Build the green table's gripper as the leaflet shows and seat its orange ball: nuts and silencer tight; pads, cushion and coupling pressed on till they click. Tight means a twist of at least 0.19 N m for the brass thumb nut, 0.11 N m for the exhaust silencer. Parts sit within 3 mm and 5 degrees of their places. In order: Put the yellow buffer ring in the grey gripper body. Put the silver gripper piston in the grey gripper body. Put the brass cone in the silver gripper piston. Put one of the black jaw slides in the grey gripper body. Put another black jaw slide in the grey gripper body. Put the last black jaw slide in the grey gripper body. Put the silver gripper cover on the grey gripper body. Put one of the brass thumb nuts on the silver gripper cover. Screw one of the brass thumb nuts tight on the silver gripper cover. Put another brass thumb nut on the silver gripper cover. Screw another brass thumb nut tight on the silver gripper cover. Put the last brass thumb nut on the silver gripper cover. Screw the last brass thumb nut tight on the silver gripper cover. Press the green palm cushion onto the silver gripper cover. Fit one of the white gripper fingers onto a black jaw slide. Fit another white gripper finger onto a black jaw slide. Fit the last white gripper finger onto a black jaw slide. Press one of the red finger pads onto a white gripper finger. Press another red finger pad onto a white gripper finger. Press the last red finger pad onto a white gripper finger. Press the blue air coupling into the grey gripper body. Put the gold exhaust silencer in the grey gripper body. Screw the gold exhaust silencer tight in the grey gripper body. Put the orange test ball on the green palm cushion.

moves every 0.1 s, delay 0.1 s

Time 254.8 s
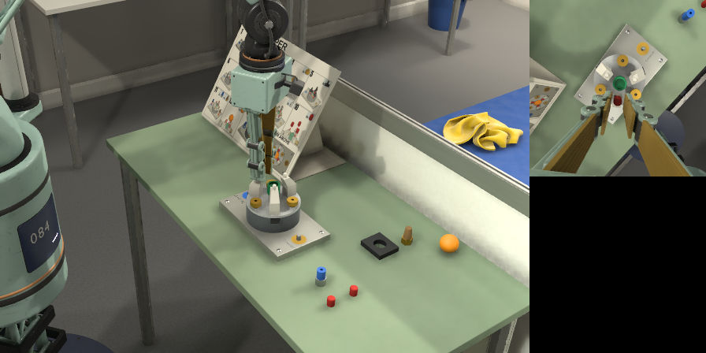C534 R500697563500600500456500410024e465500556

hold
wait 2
R500491500
R501482498500500500508
R506478492
R513481483500499500500
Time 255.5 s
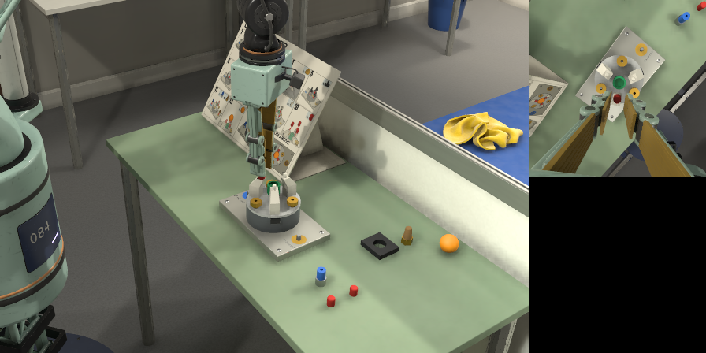C534 R500692563500600500456500410031e462497555

R521488471500498501500
R528493461500497500500
R535499455500496500500
R535502453499495500500
R535504452499495500500
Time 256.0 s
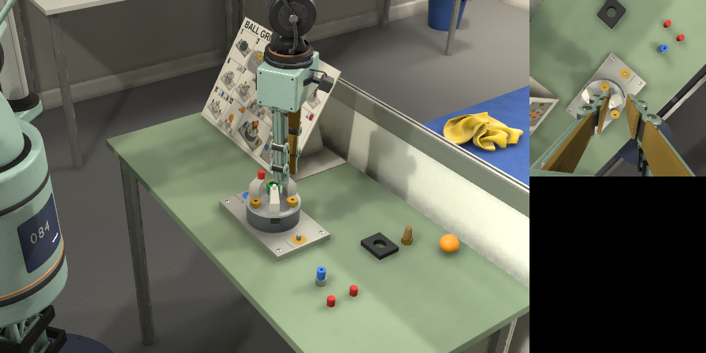C534 R513687545499600501461501408032e462496542

R536506451498494499500
R536508451498494498500
R535512453498494498500
R535517453498494499500
R533522455498494499500
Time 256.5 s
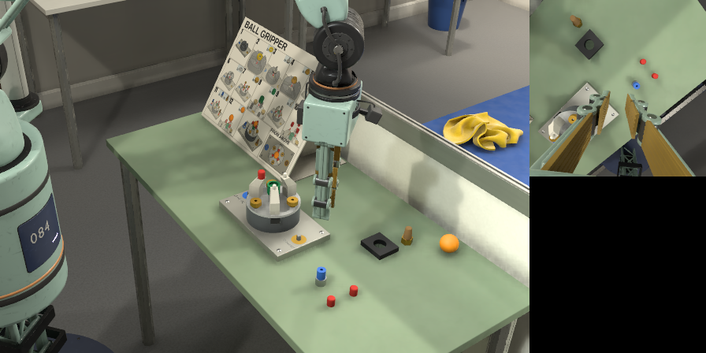C534 R532691520499600502471501404032e472504525

R530532460498495498500
R524540467498496498500
R517544478498496498500
R510542487498497498500
R504533495
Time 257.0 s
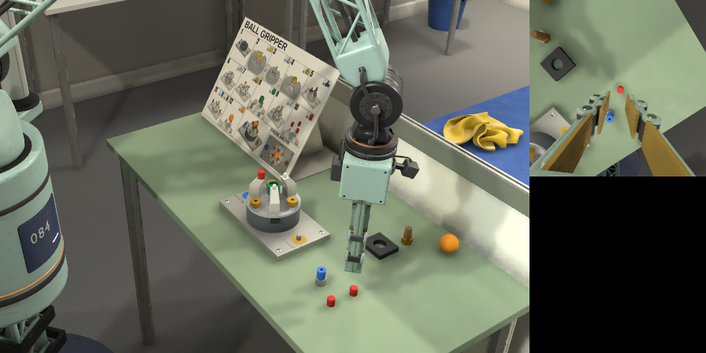C534 R545710503498600502479501402032e487521512

R501525499
R500513501
hold
hold
hold
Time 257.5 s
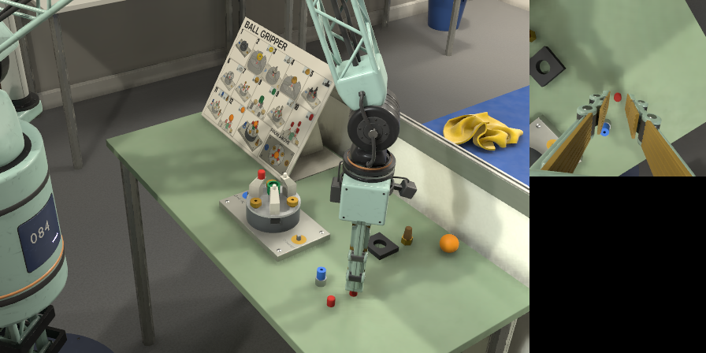C534 R545718502499600500480500402032e493528511

R500508500
R499514500
R500517500
R500513500
R500508500
